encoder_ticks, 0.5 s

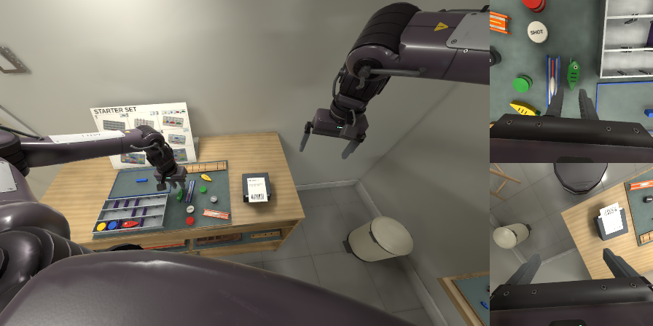R joints 128 27 -119 98 -75 31 156, 496 -127 1188, 0 0 -100, 0 100 0, 110. L joints 84 69 -115 97 -60 -6 129, 416 387 903, 0 0 -100, -22 98 0, 26. Torso joints 851. Base. Camera 128 19 1554, 59 14 -80, 23 -97 0
3502,2351,693,3159,1192,2406,3828,110,3009,2836,740,3154,1364,1983,3520,26,851,0,0,2048

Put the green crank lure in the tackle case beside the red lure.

3502,2351,693,3158,1192,2406,3828,110,2980,2820,737,3127,1394,1984,3516,26,851,0,0,2048
